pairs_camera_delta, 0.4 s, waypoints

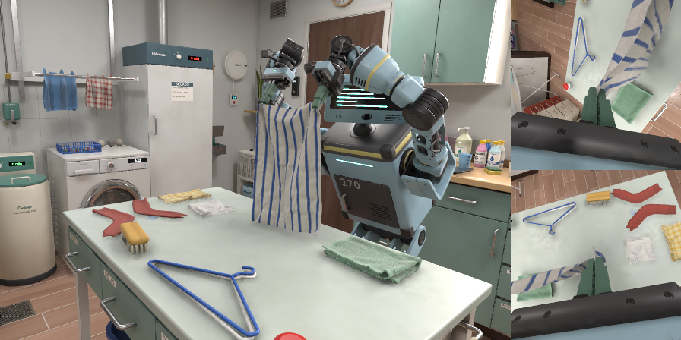R 33 -239 1256, -46 87 -21, -65 -16 75, 1. L 182 -192 1088, -41 87 -28, 57 48 67, 2. Base. Camera 1300, 3 -98 -20

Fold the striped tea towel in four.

R: position x=-3 y=-1 z=+4 rotation rx=+0.5 ry=-0.1 rz=+0.6 grip=+2 | L: position x=-3 y=-11 z=+2 rotation rx=-1.7 ry=+1.8 rz=-1.4 grip=-2 | base forward=+0 left=+0 turn_left=+0.0
